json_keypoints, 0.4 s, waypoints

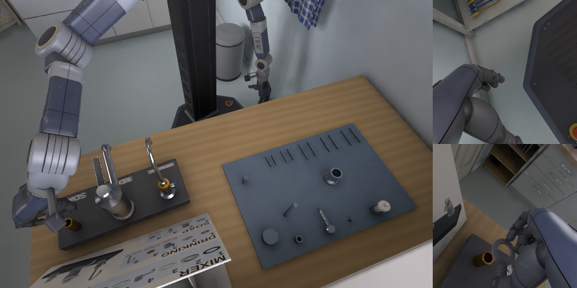R 409 -695 931, 0 1 -100, -22 -98 -1, 21, tips 16 21 106, 17 71 108, 6 44 73, -10 41 65, -22 40 59. L 82 239 436, -49 0 -87, -87 0 49, 96, tips 15 12 123, 21 -106 124, 4 -106 125, -13 -107 122, -28 -104 102. Base. Camera 733 -467 1505, -42 28 -86, 57 82 0
{"right": {"points": [408.8, -695.9, 1050.5, 413.2, -674.8, 930.7, 404.1, -715.1, 930.4], "thumb": [16.3, 21.1, 106.5], "index": [16.7, 71.1, 107.9], "middle": [6.1, 43.7, 73.4], "ring": [-9.9, 40.7, 65.1], "little": [-21.7, 39.6, 58.5]}, "left": {"points": [140.8, 239.1, 540.3, 31.7, 239.3, 463.8, 133.1, 239.3, 407.3], "thumb": [15.0, 12.0, 123.1], "index": [21.1, -105.7, 124.2], "middle": [4.0, -106.2, 125.3], "ring": [-12.6, -106.9, 121.5], "little": [-28.2, -104.4, 102.2]}, "base": [0.0, 0.0, 0.000]}

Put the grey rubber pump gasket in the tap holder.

{"right": {"points": [408.8, -694.8, 1019.6, 413.4, -674.6, 899.7, 404.6, -714.0, 899.5], "thumb": [16.2, 21.6, 106.2], "index": [16.7, 70.1, 107.2], "middle": [6.2, 43.7, 72.6], "ring": [-9.9, 40.8, 65.2], "little": [-21.5, 39.6, 58.5]}, "left": {"points": [140.6, 239.1, 540.4, 31.5, 239.2, 463.9, 132.8, 239.2, 407.3]}, "base": [-0.1, -0.1, 0.000]}
